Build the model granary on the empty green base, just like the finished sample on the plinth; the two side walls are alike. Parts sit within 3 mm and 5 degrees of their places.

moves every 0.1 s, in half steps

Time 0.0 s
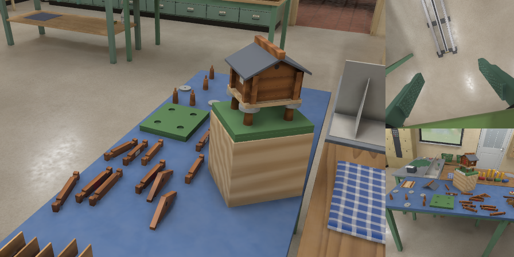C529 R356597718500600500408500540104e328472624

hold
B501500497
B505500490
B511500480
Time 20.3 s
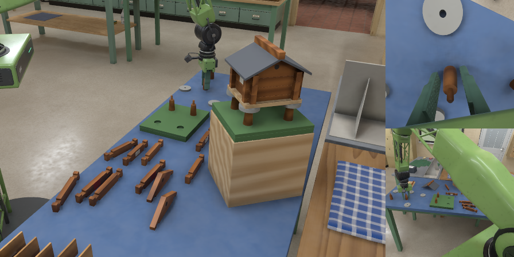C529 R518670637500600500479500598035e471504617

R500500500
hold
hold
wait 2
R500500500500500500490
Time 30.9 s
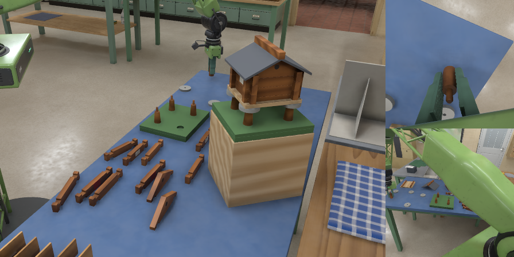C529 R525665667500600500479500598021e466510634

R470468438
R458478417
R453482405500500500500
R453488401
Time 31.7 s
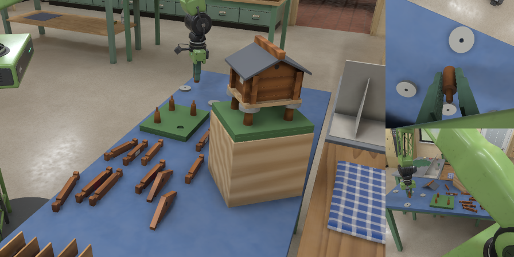C529 R506658626500600500479500598021e464489611

R461490396
R465490394
R469490394
R472490392
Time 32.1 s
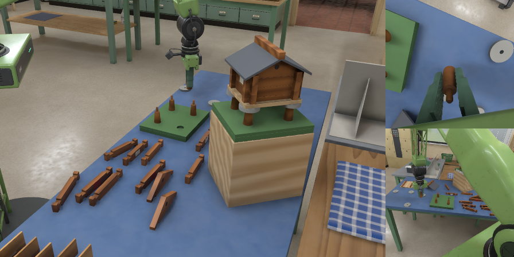C529 R499656603500600500479500598021e466483596

R474488392
R478488391
R484490391
R488490391
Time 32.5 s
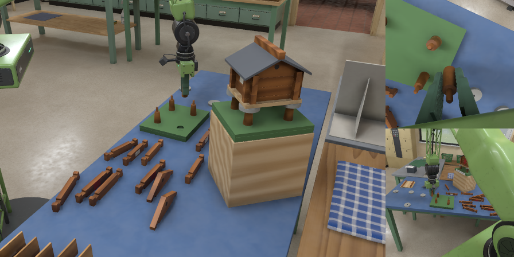C529 R496654579500600500479500598021e467479577

R488488391
R490488388
R492490388
R490496392
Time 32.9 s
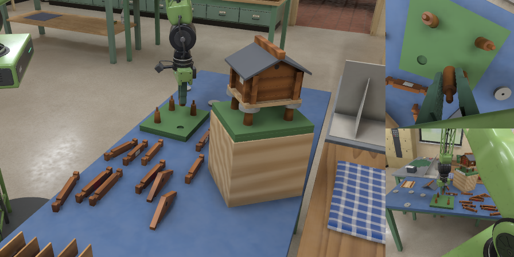C529 R494651555500600500479500598021e466476557

R491502402
R495514428
R497524456
R499518480
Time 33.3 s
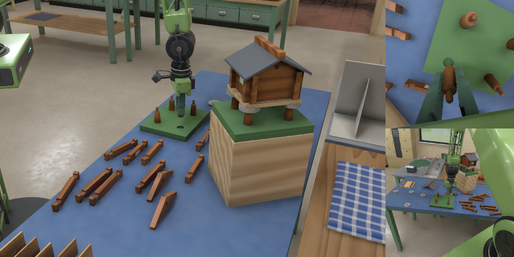C529 R493655541500600500479500598021e468478544

hold
hold
hold
R500524500
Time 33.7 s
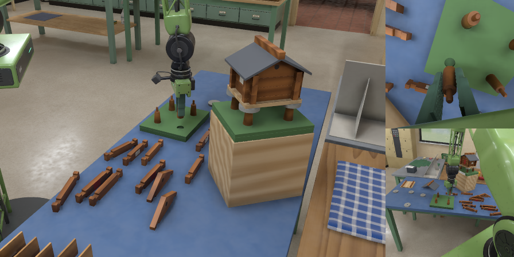C529 R493655541500600500479500598021e468479543

R500546500
R500550500
R498536500
R498522500
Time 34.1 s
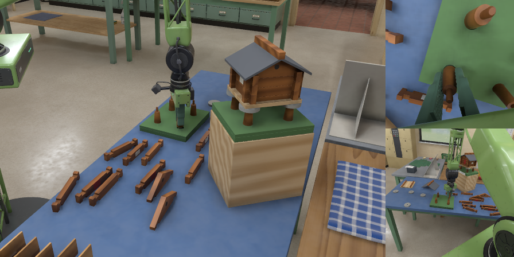C529 R492665541500600500479500598021e473487543

R502518500
R500512500
R500510500
hold
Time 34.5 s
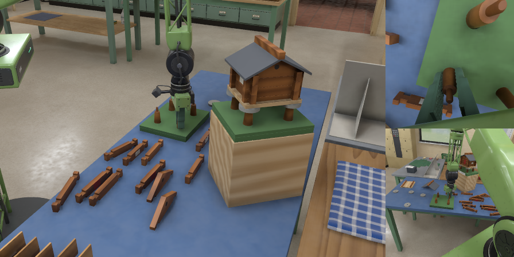C529 R493667541500600500479500598021e475490543

hold
hold
hold
R500502500500500500512
hold
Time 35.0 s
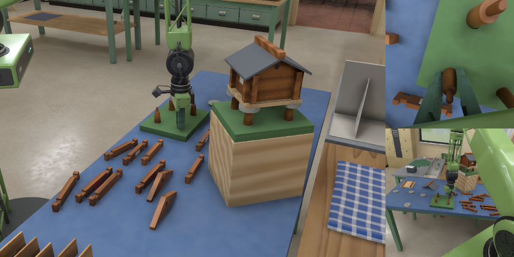C529 R493667541500600500479500598030e475490543

hold
hold
R500496500
R500476500
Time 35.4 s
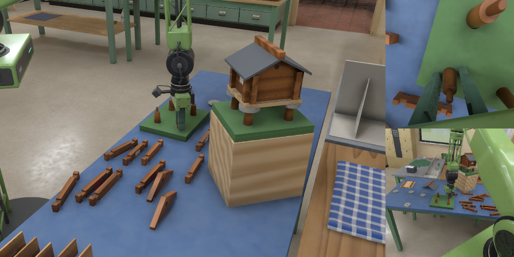C529 R493667541500600500479500598033e475490543

R500452502
R502432504
R507428512
R518438533
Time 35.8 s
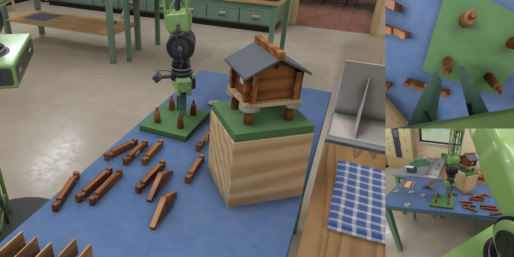C529 R494652543500600500479500598033e468478544

R534456558500500500509
R548480579
R554494590500500500516
R555500596
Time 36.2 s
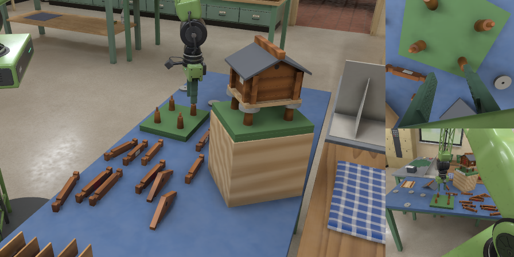C529 R504648560500600500479500598051e466475558

R555504596502500500512
R555506594
R557510594500500500506
R555516594
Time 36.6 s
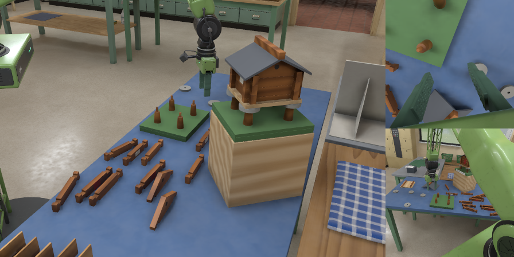C529 R516650582500600500479500598065e468480573

R552526591
R548542579
R539554565
R525560542
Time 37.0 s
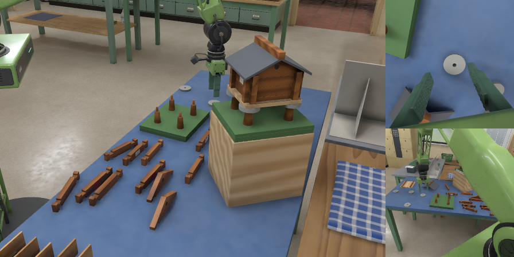C529 R525659598500600500479500598065e473491586

R511554519
R502530506
R502510502
hold
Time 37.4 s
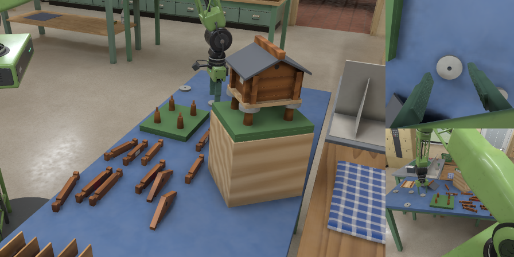C529 R526665599500600500479500598065e477498588

hold
R500514498
R500528498
R500532500
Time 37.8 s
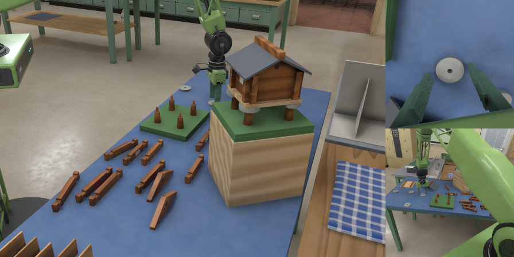C529 R526669599500600500479500598065e478500589

R498524500
R500514500
R500508500
R500504500
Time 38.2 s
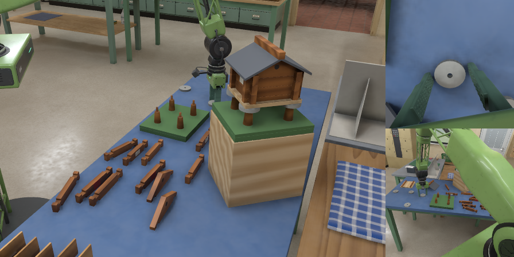C529 R526672599500600500479500598065e479503589

R500500500500500500478
hold
hold
hold
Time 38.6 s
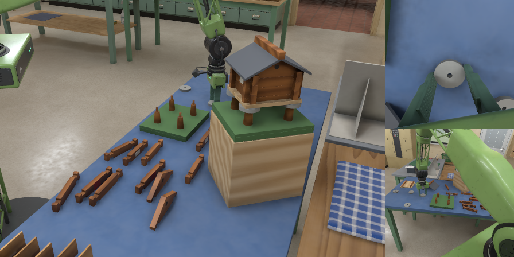C529 R526672599500600500479500598050e479503589

hold
hold
R498480498
R495460492500500500490
R482444473
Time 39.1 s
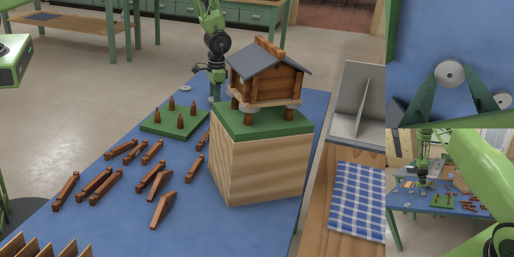C529 R525666598500600500479500598050e478500588

R469442452
R457444437
R451446427
R449450423
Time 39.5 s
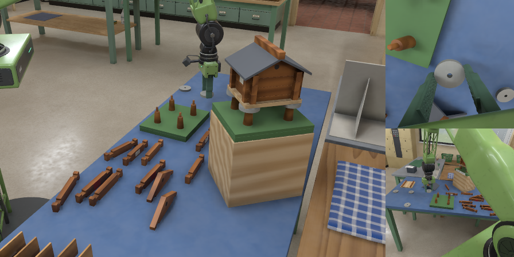C529 R516654583500600500479500598050e472486578

R449450423
R451458429
R455468435
R469490452
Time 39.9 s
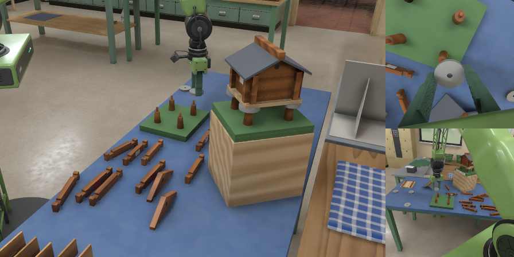C529 R506646568500600500479500598050e465475566

R482508471
R493512488
hold
hold
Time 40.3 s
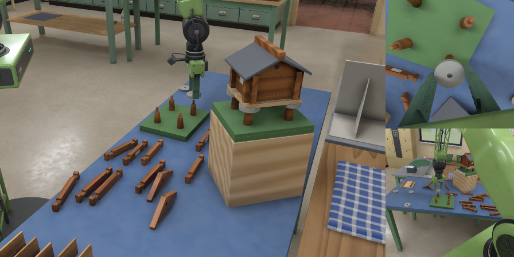C529 R504648566500600500479500598049e466476564

R500500500
hold
R500506500
R500516500
R500518500
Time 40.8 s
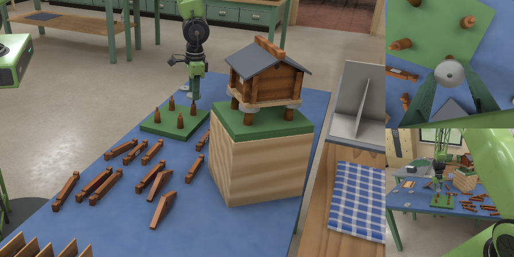C529 R504649566500600500479500598049e467477564

R500516500
R500512500
R500514500
R500520500
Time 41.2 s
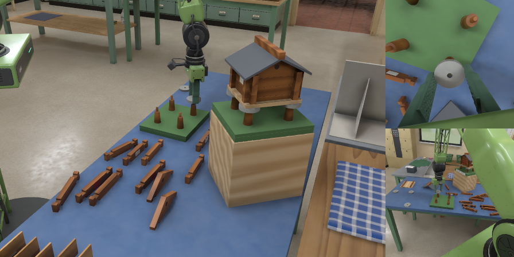C529 R504653566500600500479500598049e469479564

R500526500
R500520500
hold
hold
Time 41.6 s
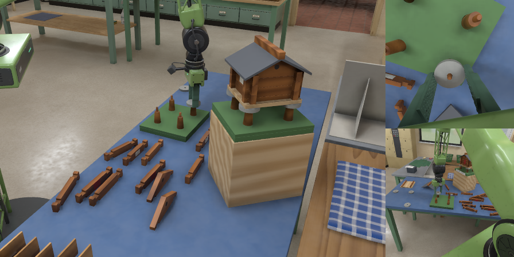C529 R504656566500600500479500598049e471482564

hold
R500502500500500500512
hold
hold
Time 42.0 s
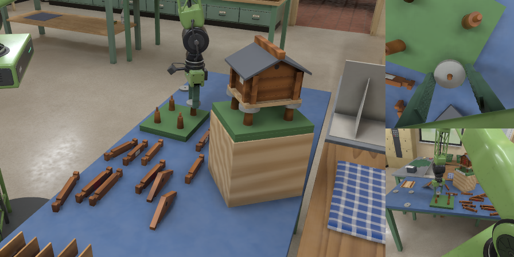C529 R504656566500600500479500598061e471483564

hold
R500488500
R500468502
R493454515
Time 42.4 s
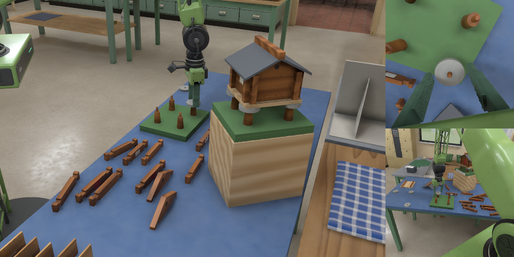C529 R504653566500600500479500598062e469480564

R484452531
R475464550
R467482570
R462502585
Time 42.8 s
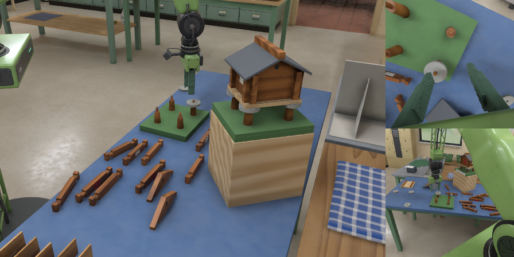C529 R499646576500600500479500598062e463473572

R460516591
R466524593
R473526596
R485526599502500500503
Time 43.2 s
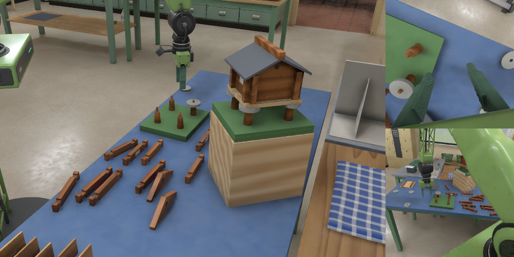C529 R491650596500600500479500598062e462475589

R495526599
R505526598
R515524599500500500500
R521526597
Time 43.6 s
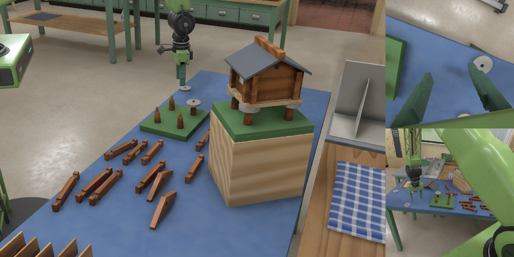C529 R492655618500600500479500598065e461481606

R521532593
R517536577
R511538549
R508530524
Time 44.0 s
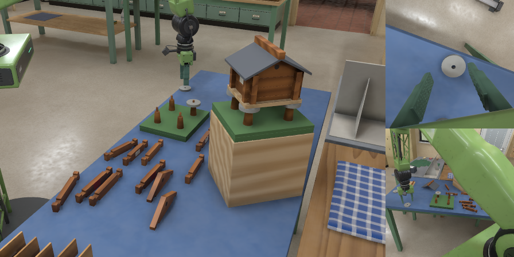C529 R495663634500600500479500598065e462490619

R503514508
hold
hold
hold
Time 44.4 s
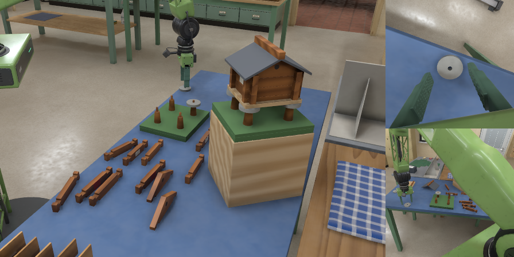C529 R495665635500600500479500598065e462492620

R500516500
R500530500
R502532500
R500524500
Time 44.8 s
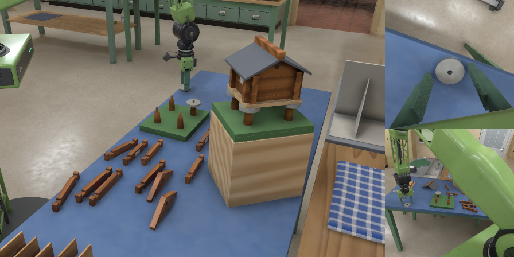C529 R495670635500600500479500598065e465496621

R500516500
hold
R500502500
R500500500500500500478
